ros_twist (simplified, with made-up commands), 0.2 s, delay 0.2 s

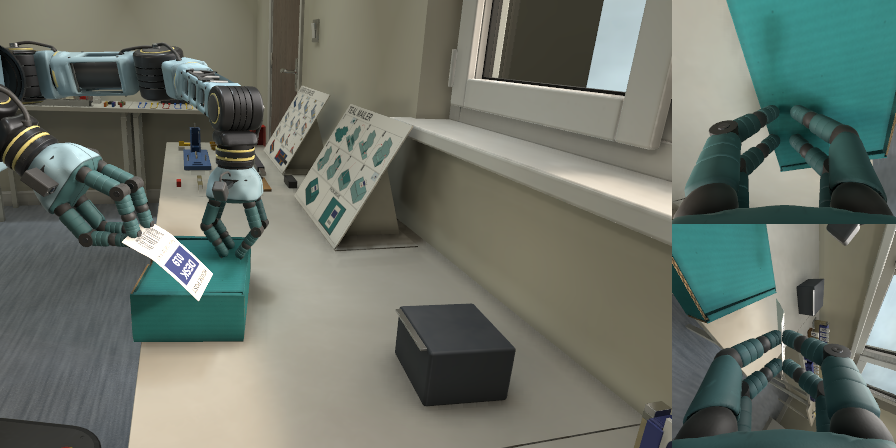R 477 -171 178, 82 1 -57, 57 0 82, 0, tips 18 -8 129, 19 4 129, -19 4 129, -19 -9 130. L 548 25 88, 0 0 -100, -100 2 0, 11, tips 19 14 131, 19 -13 131, -19 -12 131, -19 14 131. Base. Camera 760 -758 397, -6 95 -31, 100 8 6

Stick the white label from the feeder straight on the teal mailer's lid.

right_twist: {linear: {x: 0.071, y: -0.035, z: 0.003}, angular: {x: 0.00, y: 0.00, z: 0.00}}
right_gripper: {position: 0.000}
right_thumb: {thumb_x: 0.000, thumb_y: 0.000, thumb_z: 0.000}
right_index: {index_x: 0.000, index_y: 0.000, index_z: 0.000}
right_middle: {middle_x: 0.000, middle_y: -0.006, middle_z: -0.005}
right_ring: {ring_x: 0.000, ring_y: 0.006, ring_z: -0.004}
left_twist: {linear: {x: -0.031, y: -0.015, z: 0.051}, angular: {x: 0.01, y: -0.06, z: 0.05}}
left_gripper: {position: 0.018}
left_thumb: {thumb_x: 0.000, thumb_y: 0.000, thumb_z: 0.000}
left_index: {index_x: 0.000, index_y: 0.000, index_z: 0.000}
left_middle: {middle_x: 0.000, middle_y: 0.002, middle_z: 0.000}
left_ring: {ring_x: 0.000, ring_y: 0.000, ring_z: 0.000}
cmd_vel: {linear: {x: 0.000, y: 0.000}, angular: {z: 0.00}}
